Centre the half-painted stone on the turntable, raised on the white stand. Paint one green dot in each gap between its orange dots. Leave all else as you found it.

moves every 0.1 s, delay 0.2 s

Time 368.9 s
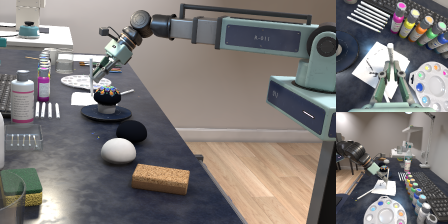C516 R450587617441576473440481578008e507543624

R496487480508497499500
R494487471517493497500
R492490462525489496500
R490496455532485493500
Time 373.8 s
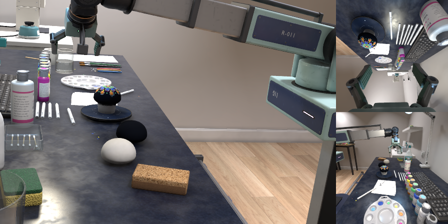C516 R444556553481577561404500470096e478516528

done
